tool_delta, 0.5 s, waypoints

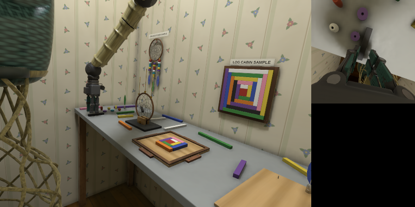R -357 245 977, -1 100 0, 70 0 -72, 29. Camera 289, 1 18 98, 100 -8 0

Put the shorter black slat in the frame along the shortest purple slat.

R501500517500500500500
